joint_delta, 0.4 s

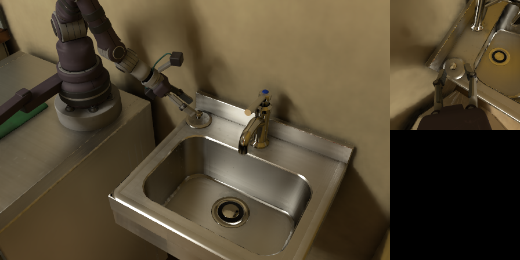R joints 29 37 19 139 -25 -20 118, 271 72 931, 53 45 -72, 67 -74 3, 40. Camera 688 -552 1513, -40 63 -66, 85 53 -1

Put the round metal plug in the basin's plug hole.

R508521497510486485489500
